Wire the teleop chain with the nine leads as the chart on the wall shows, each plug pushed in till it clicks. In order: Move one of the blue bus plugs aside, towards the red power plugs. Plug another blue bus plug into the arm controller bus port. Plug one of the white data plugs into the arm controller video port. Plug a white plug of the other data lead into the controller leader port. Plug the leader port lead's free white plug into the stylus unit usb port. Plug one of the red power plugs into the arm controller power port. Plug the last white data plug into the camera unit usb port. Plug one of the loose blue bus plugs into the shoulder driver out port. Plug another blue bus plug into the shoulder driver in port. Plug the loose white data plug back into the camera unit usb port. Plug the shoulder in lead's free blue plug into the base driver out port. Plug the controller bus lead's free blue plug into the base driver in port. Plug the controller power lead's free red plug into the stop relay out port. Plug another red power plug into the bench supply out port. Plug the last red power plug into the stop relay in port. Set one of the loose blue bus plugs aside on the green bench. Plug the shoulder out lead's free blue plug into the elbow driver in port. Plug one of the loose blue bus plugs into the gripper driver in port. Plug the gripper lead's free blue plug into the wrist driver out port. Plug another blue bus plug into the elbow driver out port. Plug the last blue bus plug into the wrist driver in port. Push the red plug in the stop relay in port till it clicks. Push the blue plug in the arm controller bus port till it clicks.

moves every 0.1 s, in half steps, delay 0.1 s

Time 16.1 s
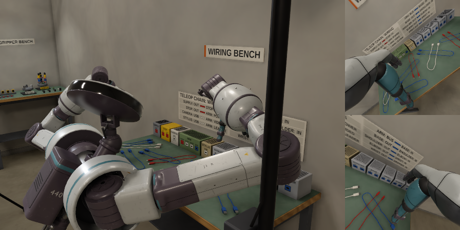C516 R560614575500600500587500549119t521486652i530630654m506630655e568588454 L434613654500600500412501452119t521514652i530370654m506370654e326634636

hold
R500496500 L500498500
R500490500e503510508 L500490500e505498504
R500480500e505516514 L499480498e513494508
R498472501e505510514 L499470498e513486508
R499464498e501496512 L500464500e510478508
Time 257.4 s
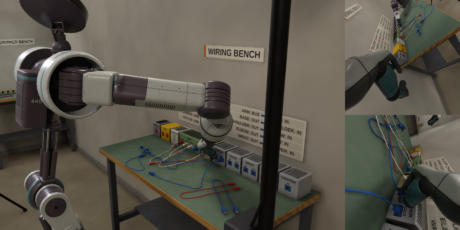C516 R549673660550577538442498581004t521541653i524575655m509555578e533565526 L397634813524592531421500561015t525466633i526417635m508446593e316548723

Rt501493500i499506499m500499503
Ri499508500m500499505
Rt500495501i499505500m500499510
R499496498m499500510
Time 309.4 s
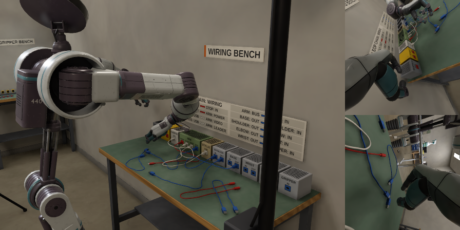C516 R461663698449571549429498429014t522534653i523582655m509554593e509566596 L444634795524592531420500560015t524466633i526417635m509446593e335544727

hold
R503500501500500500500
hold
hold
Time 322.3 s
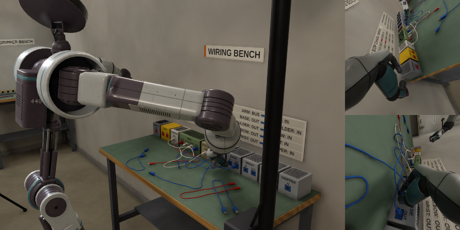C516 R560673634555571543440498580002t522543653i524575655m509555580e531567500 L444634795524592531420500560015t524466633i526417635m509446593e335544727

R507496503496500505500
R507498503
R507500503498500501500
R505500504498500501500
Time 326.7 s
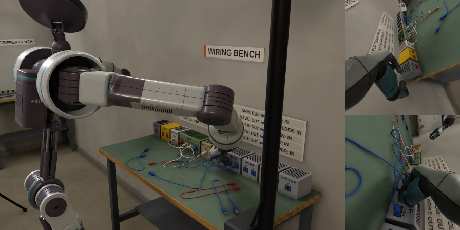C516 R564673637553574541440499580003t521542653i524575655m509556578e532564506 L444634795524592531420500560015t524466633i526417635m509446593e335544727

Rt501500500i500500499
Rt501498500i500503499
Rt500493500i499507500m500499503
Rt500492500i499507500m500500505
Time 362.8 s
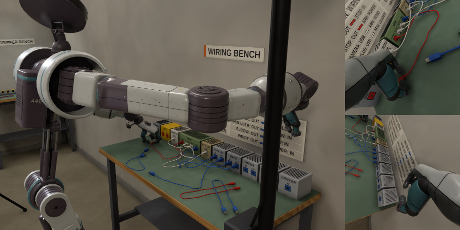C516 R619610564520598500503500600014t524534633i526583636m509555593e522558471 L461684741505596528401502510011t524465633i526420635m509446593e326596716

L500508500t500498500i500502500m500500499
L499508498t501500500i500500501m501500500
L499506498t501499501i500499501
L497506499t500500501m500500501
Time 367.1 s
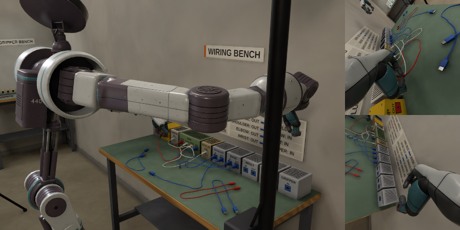C516 R620610564520598500503500600014t524534633i526583636m509555593e522557471 L481668730524596518435502576000t524456633i527429636m509444579e347603715

L500500500t501496498i501506496m500500499
hold
hold
L494502516t500494497i501507496m500500501
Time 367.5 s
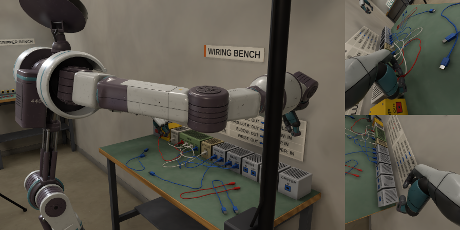C516 R619609563520598500503500600014t524534633i526583636m509555593e522557471 L482668730523596518435501576000t524456633i527429635m509444578e348603715

L488504535t501493497
L482506551i502508496
L480508557498498501500
L480512557
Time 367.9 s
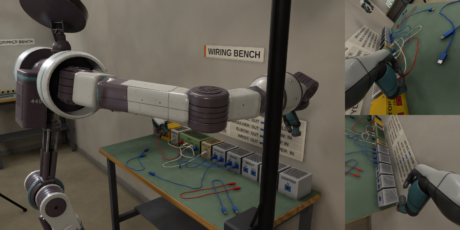C516 R619610563520598500503500600014t524534633i526583636m509555593e522558471 L480669736523596518435501576000t525456633i527429635m509444579e348603715

L487518552
L499528537
L510532525
L516528513t501492497i501509495
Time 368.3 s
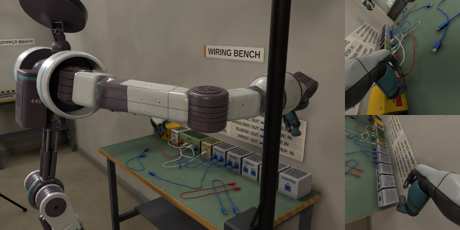C516 R619610564520598500503500600014t524534633i526583636m509555593e522558471 L477672746523596517435502576000t525456633i528430635m509444579e350604715

L514518510
L508508504
Li501508496
hold
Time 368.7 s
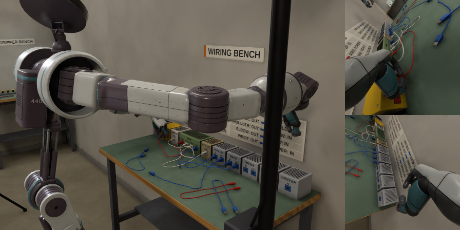C516 R619610564520598500503500600014t524534633i526583636m509555593e522557471 L479677749523596517435502576000t525456633i527430635m509444579e355605714

hold
Lt500493497i501507495
L504500502t500494498i501506496
L506500506t500495498
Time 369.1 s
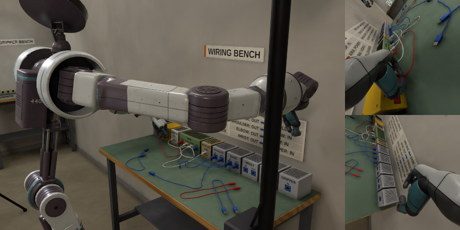C516 R619610563520598500503500600014t524534633i526583636m509555593e522558471 L479677749523596517435502576000t525456633i527430635m509444579e354605714

L506500506
L506502506i501505497
L505500504t500496498
L505500504
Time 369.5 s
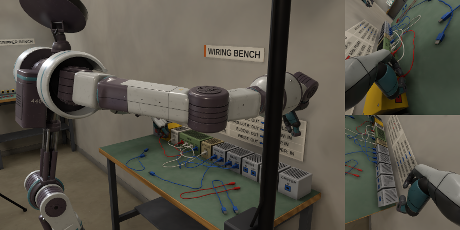C516 R619610564520598500503500600014t524534633i526583636m509555593e522558471 L481677750523596517435502576000t525456633i527429635m509444579e356605714

L505500504
L505500504t500495498i501506497
Lt500494498
Lt500495498
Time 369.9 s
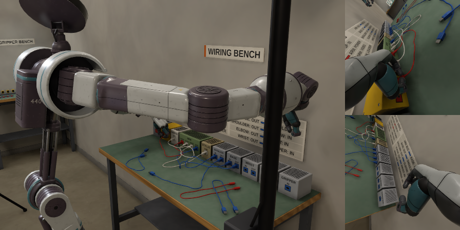C516 R619609563520598500503500600014t524534633i526583636m509555593e522558471 L481677750523596517435502576000t525457633i527430635m509444579e357605714

Lt500496499i501504498
hold
hold
hold
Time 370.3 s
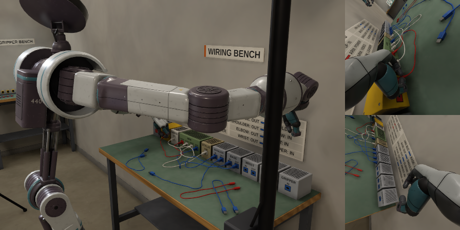C516 R619610563520598500503500600014t524534633i526583636m509555593e522558471 L481677750523596517435502576000t525457634i527430635m509444579e358605714

L501498502
L503496501t500496498i501505497
L504494502
Lt499495498i501506497
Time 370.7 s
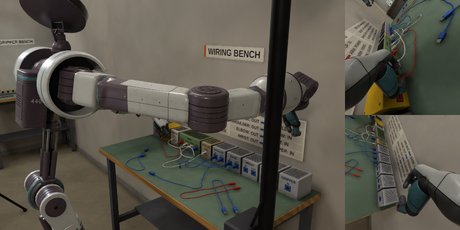C516 R619610564520598500503500600014t524534633i526583636m509555593e522558471 L482677750523596517435502576000t525456634i528430635m509444579e358605714

L504496502t499494497
L504498502t499493497i501507497
L505498504t499492496i501508496
L505498504t500491496i502509495
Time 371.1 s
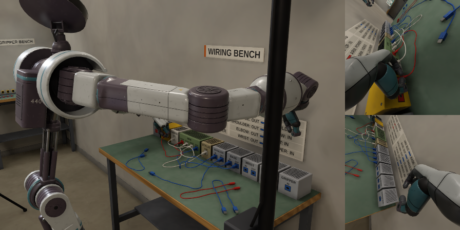C516 R619610563520598500503500600014t524534633i526583636m509555593e522558471 L482676751523596517435502576000t525456634i528430635m509444579e358605714

Lt500489495i502510494
Li502511494
Lt500488494
hold
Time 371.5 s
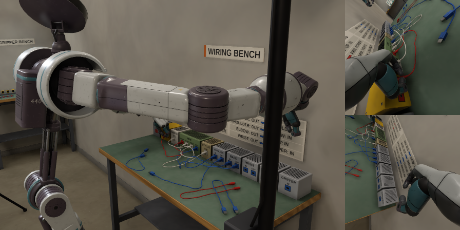C516 R619609563520598500503500600014t524534633i526583636m509555593e522558471 L482676751523596518435502576000t525456634i528430635m509444579e359605714

hold
hold
L494500494
L480502485
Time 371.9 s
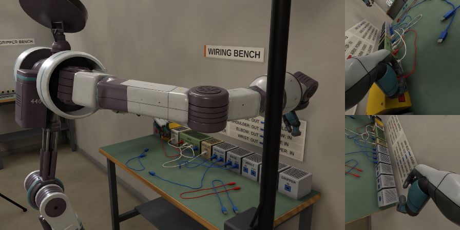C516 R619609563520598500503500600014t524534633i526583636m509555593e522557471 L482676751523596518435502576000t525456634i527430635m509444579e359605714

L466506475498500501500t500490495i502509495
L459508472t499494497i501506497m500500499
L463506474t499495497i501505497
L471504479
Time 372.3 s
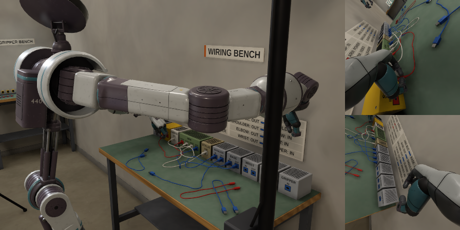C516 R619610564520598500503500600014t524534633i526583636m509555593e522558471 L477677746522596517435501576000t525456634i527430635m509444579e351605714

L483504485
hold
hold
hold
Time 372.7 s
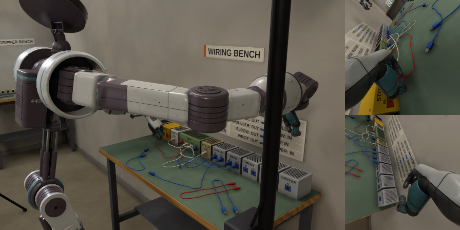C516 R619610563520598500503500600014t524534633i526583636m509555593e522558471 L473677743523596517435502576000t525457634i527430635m509444578e345605714

L491506494
L480510485
L473516477501500497500
L473516477
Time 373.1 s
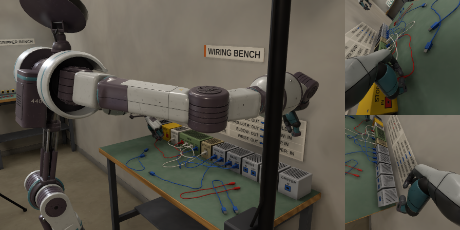C516 R619610564520598500503500600014t524534633i526583636m509555593e522558471 L471679742522596517435502576000t525457634i527430635m509444578e344605714

L477516484
L485514488
hold
hold
